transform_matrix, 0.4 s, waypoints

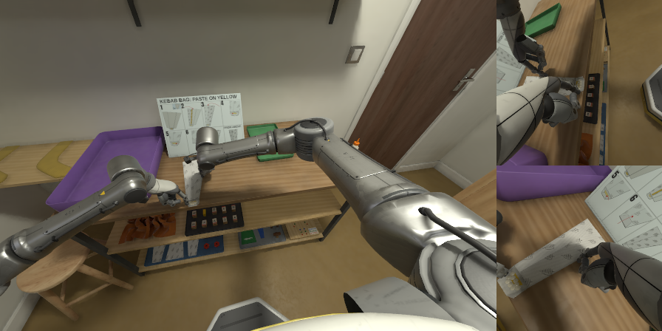R 658 36 34, -30 -10 -95, 89 32 -32, 0, tips 27 86 102, 30 110 134, 6 44 70, -11 40 64. L 542 199 33, -17 25 -95, -53 79 30, 0, tips 27 -84 102, 31 -118 131, 5 -43 69, -10 -41 64. Base. Head -14 44. Camera 136 -18 602, 69 -17 -70, -24 -97 0
right matrix: -0.337 0.893 -0.299 0.658 0.941 0.321 -0.103 0.036 0.004 -0.316 -0.949 0.034; gripper: 0.000; thumb: 0.027 0.086 0.102; index: 0.030 0.110 0.134; middle: 0.006 0.044 0.070; ring: -0.011 0.040 0.064
left matrix: -0.832 -0.528 -0.171 0.542 -0.555 0.794 0.249 0.199 0.004 0.302 -0.953 0.033; gripper: 0.000; thumb: 0.027 -0.084 0.102; index: 0.031 -0.118 0.131; middle: 0.005 -0.043 0.069; ring: -0.010 -0.041 0.064
base: 0.000 0.000 0.000
head: -0.239 0.770

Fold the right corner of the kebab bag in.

right matrix: -0.336 0.886 -0.319 0.633 0.942 0.316 -0.114 0.035 -0.001 -0.339 -0.941 0.051; index: 0.031 0.117 0.132; middle: 0.005 0.043 0.070
left matrix: -0.832 -0.526 -0.179 0.567 -0.555 0.787 0.269 0.190 0.000 0.323 -0.946 0.047; thumb: 0.027 -0.085 0.103; index: 0.031 -0.118 0.132; middle: 0.006 -0.043 0.069; ring: -0.010 -0.040 0.064
base: 0.000 0.000 0.001
head: -0.235 0.770
